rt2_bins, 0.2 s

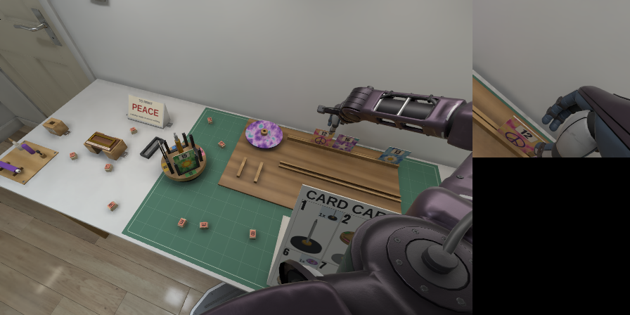R 423 -533 917, 0 0 -100, 69 -72 0, 23, tips 12 22 105, 20 57 105, 6 57 105, -8 34 55, -18 33 50. Base. Head -26 54. Camera 116 -36 1428, 53 -25 -81, -44 -90 0

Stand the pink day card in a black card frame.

0 128 128 127 128 128 128 183 128 128 128 128 128 128 128 128 128 128 128 128 128 128 128 128 128 128 128 128
